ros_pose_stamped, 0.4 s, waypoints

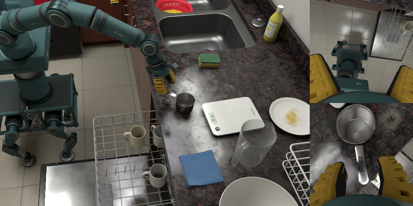R 699 -525 474, 33 -27 -91, -63 -78 0, 49. L 530 -82 624, 0 0 -100, 0 -100 0, 87. Camera 469 -1410 1413, 13 64 -75, 99 -17 3
right_pose: {position: {x: 0.6991, y: -0.5252, z: 0.4743}, orientation: {x: 0.921, y: -0.323, z: 0.205, w: 0.074}}
right_gripper: {position: 0.0493}
left_pose: {position: {x: 0.5301, y: -0.0818, z: 0.6239}, orientation: {x: 1.000, y: 0.000, z: 0.000, w: 0.000}}
left_gripper: {position: 0.0870}

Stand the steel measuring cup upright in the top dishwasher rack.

right_pose: {position: {x: 0.7140, y: -0.5362, z: 0.4384}, orientation: {x: 0.921, y: -0.323, z: 0.205, w: 0.074}}
right_gripper: {position: 0.0314}
left_pose: {position: {x: 0.5301, y: -0.0818, z: 0.6238}, orientation: {x: 1.000, y: 0.000, z: 0.000, w: 0.000}}
left_gripper: {position: 0.0872}
